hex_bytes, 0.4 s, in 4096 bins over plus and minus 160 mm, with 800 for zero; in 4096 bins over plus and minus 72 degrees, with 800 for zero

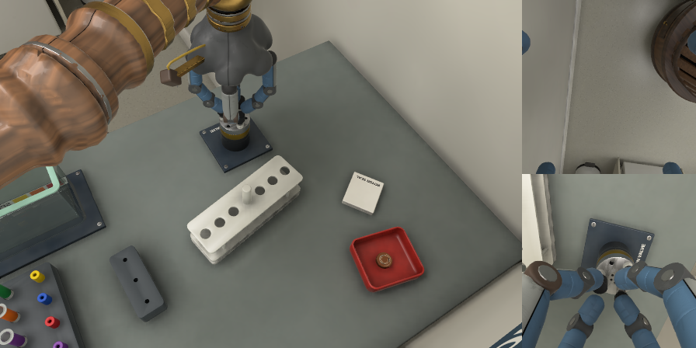R -36 555 463, 0 100 0, 1 0 100, 23, tips 0 -22 179, 21 0 179, 0 21 178, -21 0 178. L -164 578 964, 0 100 -1, -6 -1 -100, 195, tips 0 110 179, 110 0 179, 0 -110 179, -110 0 179. Base. Camera 688, 2 86 50, 100 -2 0

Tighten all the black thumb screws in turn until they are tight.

7B27D68038057FC378E11800800800800800800800800800800800800800800800800800800000800800800800800800800800800800800800800800800
